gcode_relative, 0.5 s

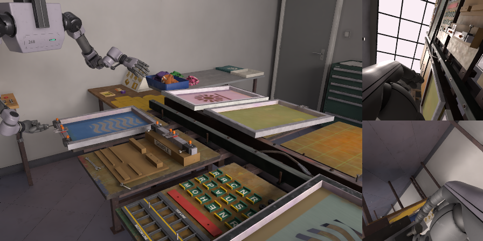R 87 -77 15, 37 93 0, -80 32 -51, 8, tips 12 30 124, 22 61 125, 5 45 63, -12 43 56, -28 41 50. L 427 413 282, 42 53 -74, -90 36 -26, 96, tips 15 12 123, 26 -105 124, 5 -106 125, -16 -106 122, -40 -102 103. Base. Camera 1662 -883 668, -54 76 -36, 81 58 0

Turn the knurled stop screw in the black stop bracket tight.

T1 G91 G1 X0.9 Y-0.3 Z-3.3 A-30.5 B-52.1 C15.2 S9.9
T1 M100 (thumb) 1.0 -0.8 0.3
T1 M100 (middle) 0.0 -0.2 1.3
T1 M100 (ring) -0.2 -0.2 1.2
